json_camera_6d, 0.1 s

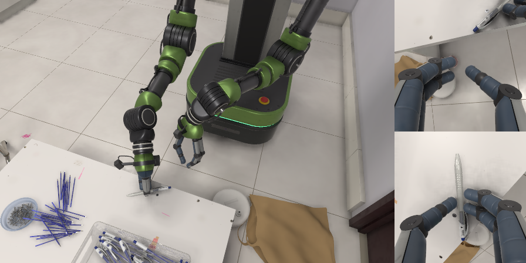R -166 186 817, -7 82 57, -25 -57 78, 8, tips 0 -13 145, 12 14 146, -12 11 146. L -33 98 837, -9 94 32, -83 -25 50, 14, tips 0 16 146, 12 -15 146, -12 -15 146. Camera 1054, 3 -61 -79
{"right": {"position": [-0.166, 0.186, 0.817], "rotation": [-0.964, 0.089, -0.250, -0.255, -0.572, 0.780], "gripper": 0.008, "thumb": [0.000, -0.013, 0.145], "index": [0.012, 0.014, 0.146], "middle": [-0.012, 0.011, 0.146]}, "left": {"position": [-0.033, 0.098, 0.837], "rotation": [-0.554, 0.221, -0.803, -0.828, -0.254, 0.501], "gripper": 0.014, "thumb": [0.000, 0.016, 0.146], "index": [0.012, -0.015, 0.146], "middle": [-0.012, -0.015, 0.146]}}

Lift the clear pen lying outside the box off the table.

{"right": {"position": [-0.165, 0.185, 0.817], "rotation": [-0.965, 0.095, -0.244, -0.253, -0.576, 0.777], "gripper": 0.007, "thumb": [0.000, -0.013, 0.145], "index": [0.012, 0.013, 0.146], "middle": [-0.012, 0.011, 0.146]}, "left": {"position": [-0.033, 0.098, 0.837], "rotation": [-0.554, 0.221, -0.803, -0.828, -0.254, 0.501], "gripper": 0.015, "thumb": [0.000, 0.016, 0.146], "index": [0.012, -0.015, 0.146], "middle": [-0.012, -0.015, 0.146]}}
